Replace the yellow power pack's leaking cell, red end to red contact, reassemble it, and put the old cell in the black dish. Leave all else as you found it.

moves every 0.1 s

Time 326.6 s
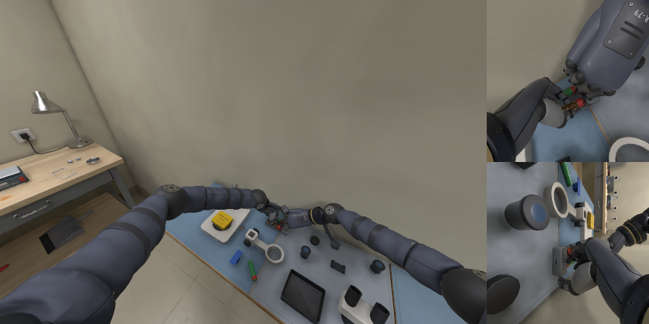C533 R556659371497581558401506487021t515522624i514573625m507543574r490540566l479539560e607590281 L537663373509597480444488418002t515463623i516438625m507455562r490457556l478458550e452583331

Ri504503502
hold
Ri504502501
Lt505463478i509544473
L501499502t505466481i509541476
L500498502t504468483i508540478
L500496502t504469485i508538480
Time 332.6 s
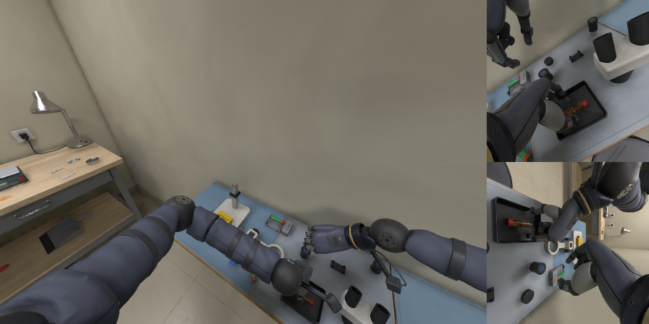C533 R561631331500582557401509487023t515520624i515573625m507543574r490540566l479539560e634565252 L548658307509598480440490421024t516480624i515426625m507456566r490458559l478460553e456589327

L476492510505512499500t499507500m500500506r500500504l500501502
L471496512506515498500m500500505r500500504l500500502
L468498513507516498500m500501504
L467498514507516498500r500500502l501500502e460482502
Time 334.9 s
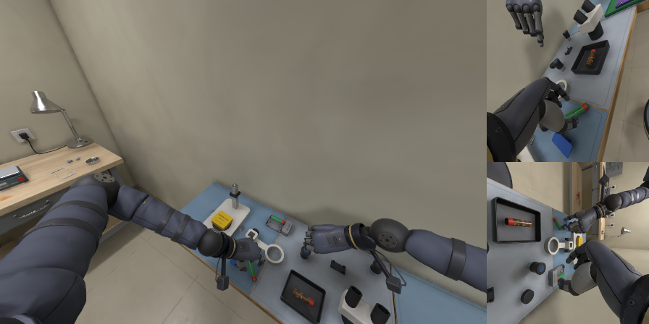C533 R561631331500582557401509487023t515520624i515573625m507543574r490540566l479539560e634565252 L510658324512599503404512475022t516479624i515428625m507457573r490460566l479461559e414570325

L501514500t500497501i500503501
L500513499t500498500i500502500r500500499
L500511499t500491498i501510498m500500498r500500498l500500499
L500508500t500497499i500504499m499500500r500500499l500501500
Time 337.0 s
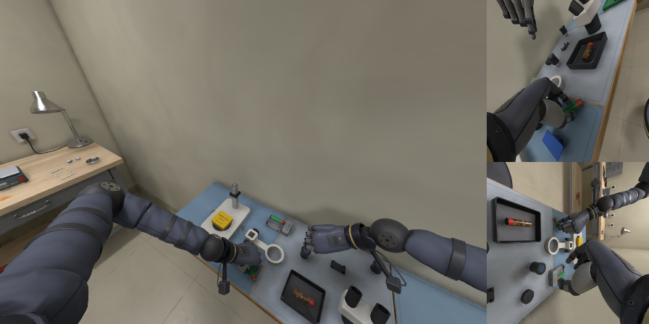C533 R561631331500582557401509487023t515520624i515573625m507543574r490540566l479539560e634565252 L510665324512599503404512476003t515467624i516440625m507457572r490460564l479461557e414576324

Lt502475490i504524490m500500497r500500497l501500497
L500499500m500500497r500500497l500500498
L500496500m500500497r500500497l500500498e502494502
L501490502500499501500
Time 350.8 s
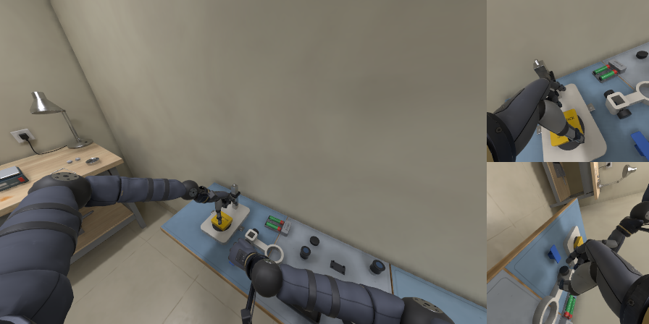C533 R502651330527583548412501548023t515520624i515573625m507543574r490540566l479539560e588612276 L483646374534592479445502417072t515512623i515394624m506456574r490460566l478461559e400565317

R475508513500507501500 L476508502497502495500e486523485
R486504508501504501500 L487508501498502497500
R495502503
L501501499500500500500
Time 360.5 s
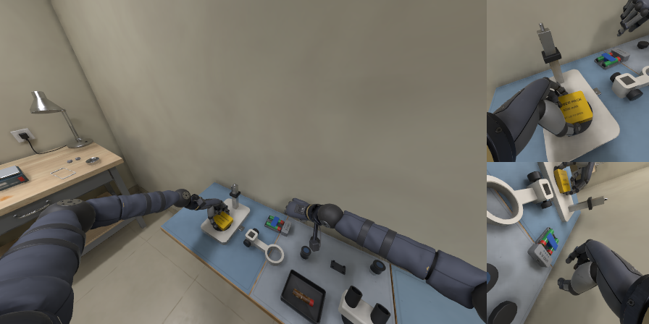C533 R558646370526584548413500549022t515521624i515573626m506543574r490541566l479539559e614587275 L476659375538589475442502419044t515493624i515412625m506456574r490460566l479461560e400580314

Lt501478499i501521499m500500497r500500497l500500498
Lt502464494i503536494
Lt503459491i504541491m500500497r500500497l501500497
Lt503458490i504541490m500500497r500500497
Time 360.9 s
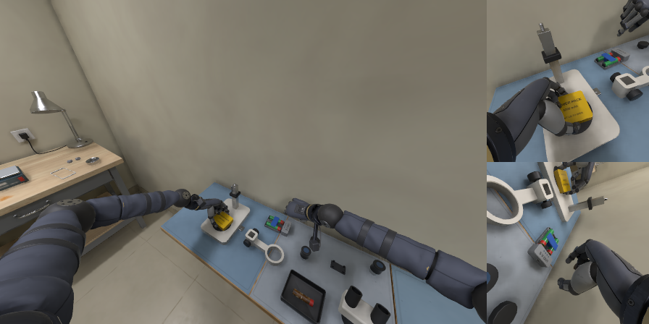C533 R558646370526584548413500549022t515521624i515573626m506543574r490541566l479539559e614587275 L476659375538589475442502419041t515491624i515414625m506456571r491460563l479461557e400580314

Li504541490m500500497l501500497
Lm500500497r500500497
Lm500500497l500500498
Lm500500497r499500497l500500498
L500498500
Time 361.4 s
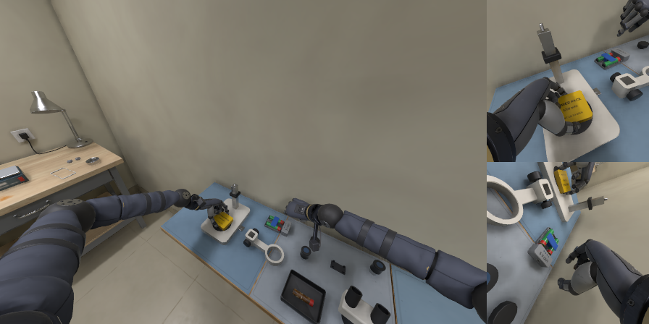C533 R558646370526584548413500549022t515521624i515573626m506543574r490541566l479539559e614587275 L476659375538589475442502419041t515491625i513414625m506456567r490460559l479461554e400580314

L500495500i506542490m500500497r500499498l500499498
L505489499
L511483498
L520481495500499500500m500499499r499499499l500499499e504480509
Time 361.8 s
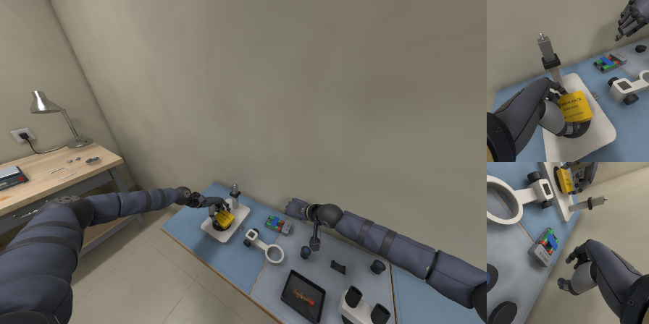C533 R558646370527584548413500549022t515521624i515573626m506543574r490541566l479539559e614587275 L479655375538589475442502419041t515491625i516414626m506456564r491459558l479460552e400577314

L529483490e508476512
L539487483500498500500e515474516
L544492478500498501500r500499499l500499499e524469520
L535496483e527470519
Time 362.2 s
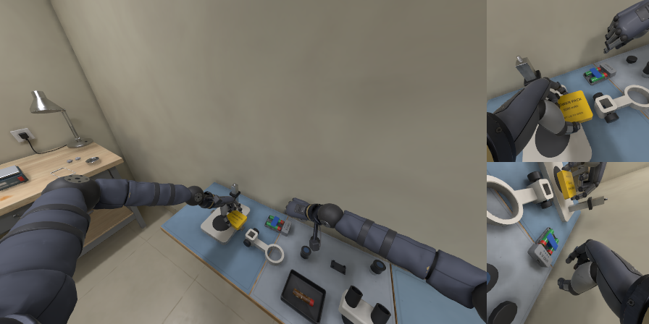C533 R558646370527584548413500549022t515521624i515573626m506543574r490541566l479539559e614587275 L494649368538589476444502417041t515491625i516414626m506455563r490458557l478459551e407565322

L523499491500499500500
L519501492499499499500e519488509
L518501493e500518499
L517500495500499500500e492530494
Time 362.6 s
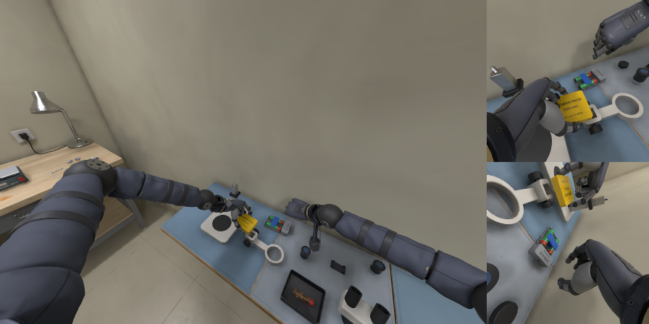C533 R558646369526584548413500549022t515521624i515573626m506543574r490541566l479539559e614587275 L504649364539589476444502417041t515491625i516414626m506455563r490458556l478458551e413562326

L523500502500497500500e506527500
L537500509500497500500
L547503516500498500500
R501500500 L549506522500498500500
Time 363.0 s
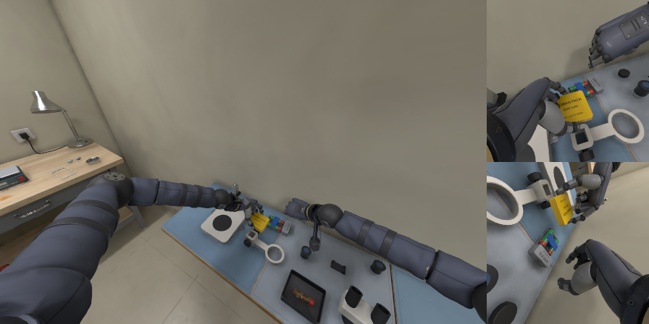C533 R558646370527584548413500549022t515521624i515573626m506543574r490541566l479539559e614587275 L519650368540589477447501415041t515491625i516414626m506455563r490458556l478458551e423571328

L544509521501498500500
L537511515501497500500
L527511509
L518510505t505459490r500499500
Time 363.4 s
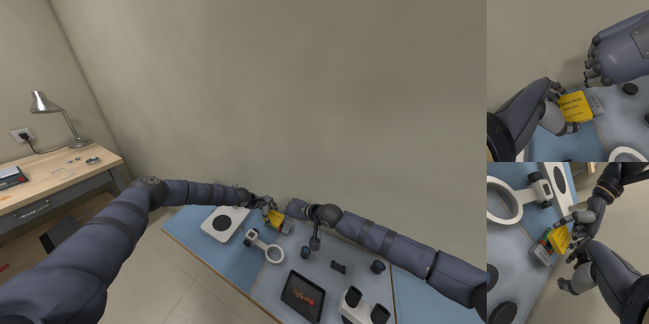C533 R558646369527584548413500549022t515521624i515573626m506543574r490541566l479539559e614587275 L536654375540589478450501413041t515491625i516414626m506455563r490458556l478458551e440577331

L509507502
L503503501
hold
hold
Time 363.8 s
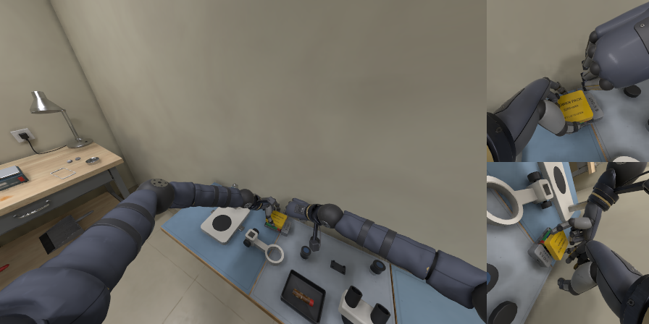C533 R558646369526584548413500549022t515521624i515573626m506543574r490541566l479539559e614587275 L538656376540589479450502413041t516491625i516414626m506455563r490457556l478458551e443578331

hold
L500500500500499500500
L499501500e501497501
L498503500499498501500
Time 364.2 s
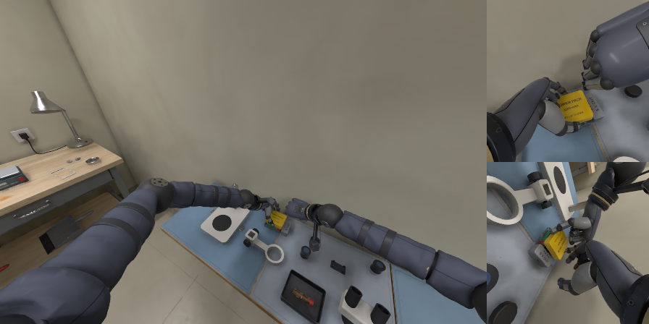C533 R558646369526584548413500549022t515521624i515573626m506543574r490541566l479539559e614587275 L538656376540589479451502413041t516491625i516414626m506455563r490457556l478458551e443578331

L499504500499498502500
L499505500
L499507500500499501500
L499508500
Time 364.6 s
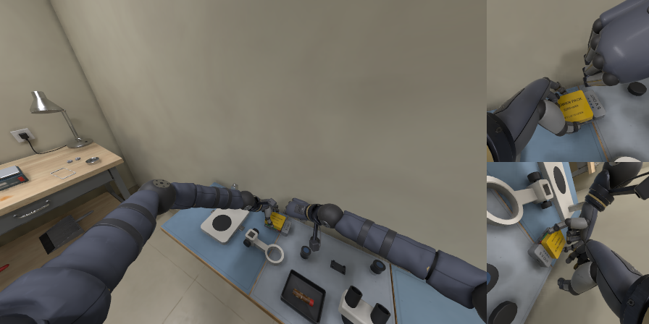C533 R558646369526584548413500549022t515521624i515573626m506543574r490541566l479539559e614587275 L537659376539590479453500412041t516491625i516414626m506455563r490457556l478458551e444579331

L500509500500499500500
L500509500
L500510500
L499510501499500501500
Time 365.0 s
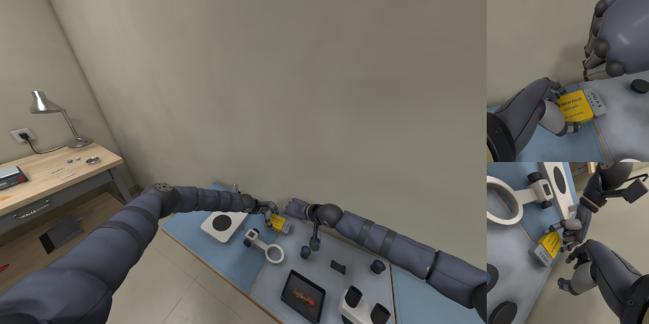C533 R558646370527584548413500549022t515521624i515573626m506543574r490541566l479539559e614587275 L538662376540589479454500411041t517491625i517414625m506455563r490457556l478458551e446582331

L498513501498500501500
L499516500498500502500
L499518500498500502500
L498518499
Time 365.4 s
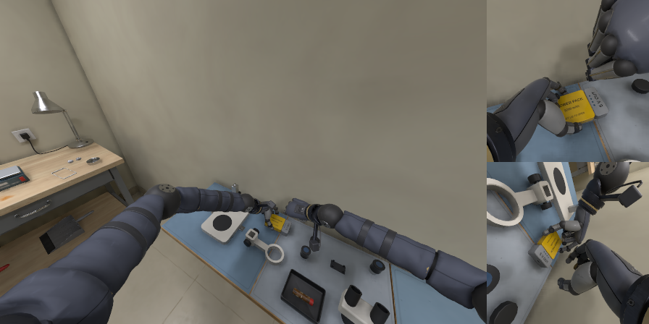C533 R558646370527583548413500549022t515521624i515573626m506543574r490541566l479539559e614587276 L538663378540589478454499411042t518493624i518416625m506455563r490457556l478458551e448582331

L498518498500500501500t500456490i501538491
L498518498502500501500
L498518498502500501500e502507498
L497518498502499501500e501508498
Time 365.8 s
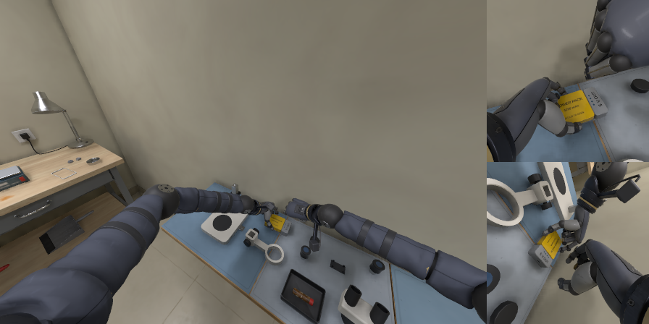C533 R558646370527583548413499549022t515521624i515573626m506543574r490541566l479539559e614587276 L538663377541589481453503412042t518493624i515416625m506455563r490457556l478458551e447582331

R501502503 L497518499501499501500e499511496
L498516500e500511496
L498514500
L499510500499499502500
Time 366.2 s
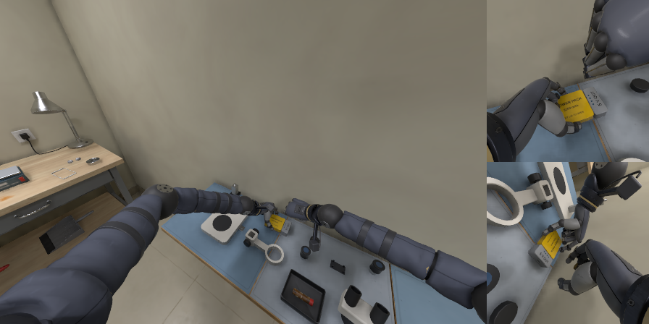C533 R558646370527584548413500549022t515521624i515573626m506543574r490541566l479539559e614587275 L538663377542589482453504412041t518492624i515415625m506455563r490457556l478458551e446582331

L499505500498499503500
L499501500498499503500
L499498500
L499496500499499501500
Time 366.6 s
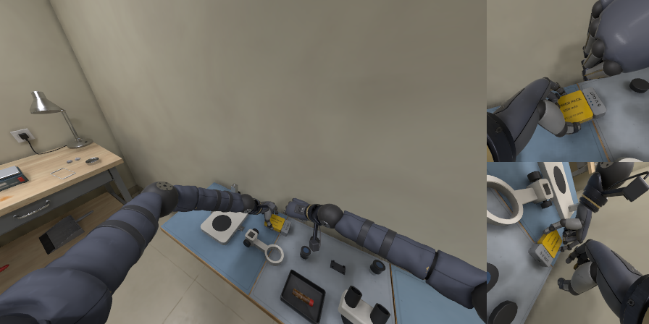C533 R558646369526584548413500549022t515521624i515573626m506543574r490541566l479539559e614587275 L537662375539590480453500412042t516492624i513415625m506455563r490457556l478458551e446581331

L499496500499499500500
hold
hold
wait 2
L500500500
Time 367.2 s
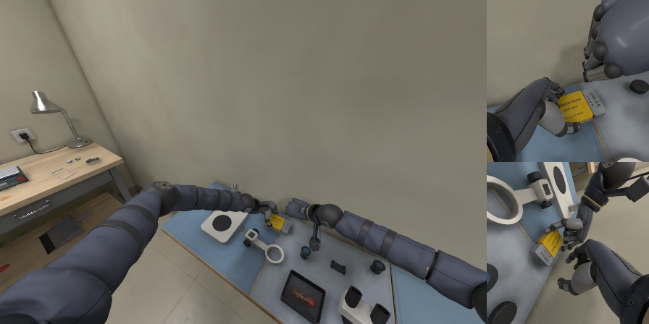C533 R558646369526584548413500549022t515521624i515573626m506543574r490541566l479539559e614587275 L537662376539590479454500411042t516492624i513415625m506455563r490457556l478458551e445580331

L500501500
L500503500
L500503500
hold
hold
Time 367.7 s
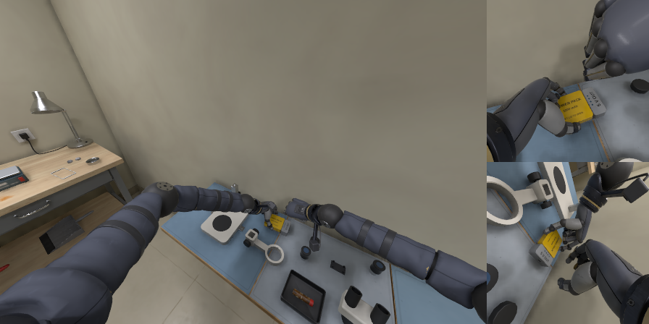C533 R558646370526584548413500549022t515521624i515573626m506543574r490541566l479539559e614587275 L538663376540590480454500411042t516492624i513415625m506455563r490457556l478458551e446581331

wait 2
Lt501478498i503521499
L500500499t500501500i500501500
L500499499t500502500i500499500
L500499500t500502500i500498500
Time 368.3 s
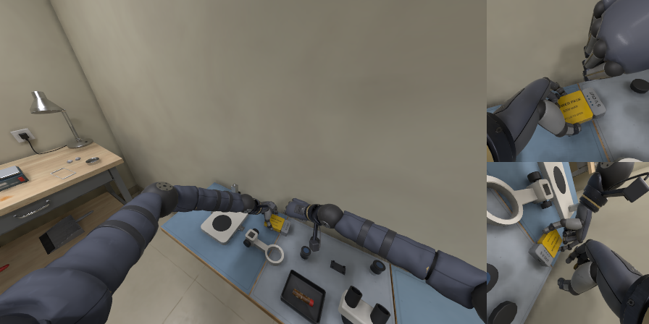C533 R558646369526584548413500549022t515521624i515573626m506543574r490541566l479539559e614587275 L537662376539590479454500411046t516495624i512413625m506455563r490457556l478458551e446581331

L500496500t500503500i500497500
L500493500t500507500i500493500m500501503r500501502l500501501
R500497499 L499489499t500510500i501490500m500500506r500500504l501503503
R500495498 L498485499t500507500i502493500m500500506r500501504l500501504e494488503
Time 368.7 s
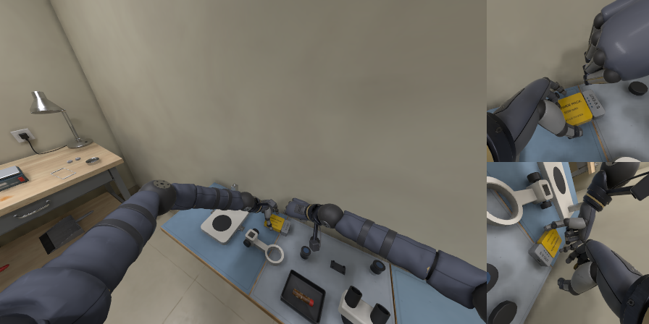C533 R558646369526584548413500549022t515521624i515573626m506543574r490541566l479539559e614587275 L537659375539590479454500411059t515504624i513404625m506456567r490457559l478460553e444579331

R499491496 L494479497m500500506r500503504l500501503
R498487495 L490474494t499499500m500501505r500502504l501501505
R498483494 L485468491t500499500i501500500m500501504r500501505
R498482493 L481466489t500499500l501500504
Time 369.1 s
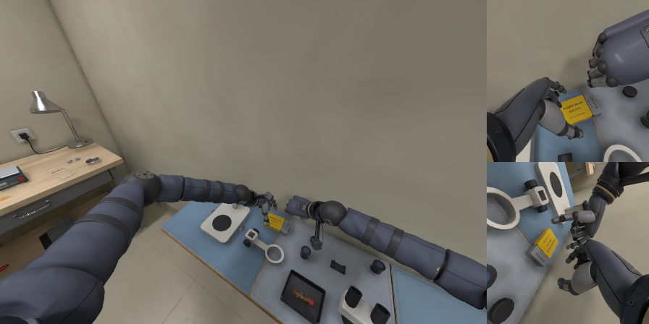C533 R557639367526584548413500549022t515521624i515573626m506543574r490541566l479539559e616585274 L532646373539590480454500411059t515504624i515403625m506457573r490460564l479461558e436572332

R498484493 L481468489
R498486495 L484473490r500500501l500500501e478481497
R499490497 L489480493
R500494497 L493488495
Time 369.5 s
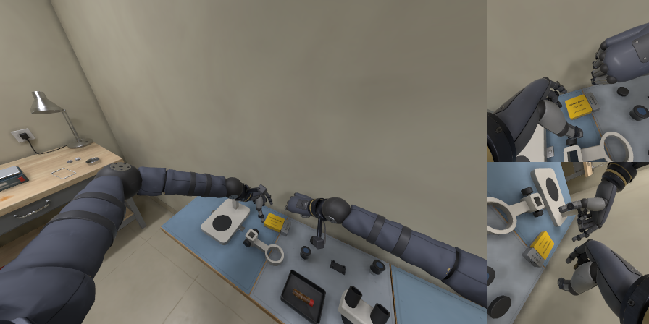C533 R556634365527584548413500549022t515521624i515573626m506543574r490541566l479539559e618583273 L526636369540590480454500411059t515504624i515403625m506457574r490460566l479461560e426565330

L496495497
R500499500
hold
hold
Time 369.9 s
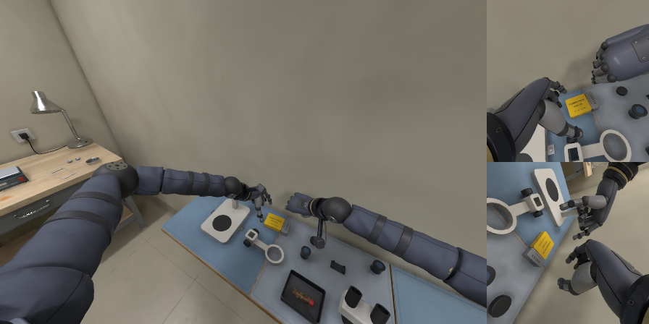C533 R556634365527584548413500549022t515521624i515573626m506543574r490541566l479539559e618582272 L525635369539590479454500411059t515504624i515403625m506457574r490460566l479461560e424564330

hold
hold
hold
hold
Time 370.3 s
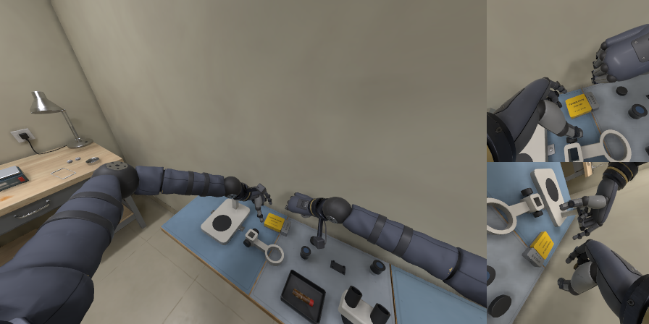C533 R556634365527584548413500549022t515521624i515573626m506543574r490541566l479539559e618582273 L525635369539590479454500411059t515504624i515403625m506457574r490460566l479461560e424564330

hold
hold
hold
hold
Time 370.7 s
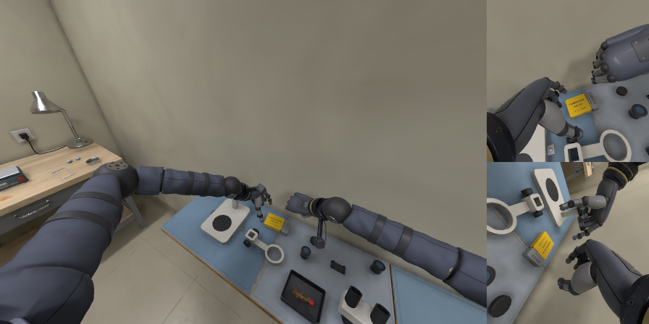C533 R556634365527584548413500549022t515521624i515573626m506543574r490541566l479539559e618582272 L525635369539590479454500411059t515504624i515403625m506457574r490460566l479461560e424564330

done
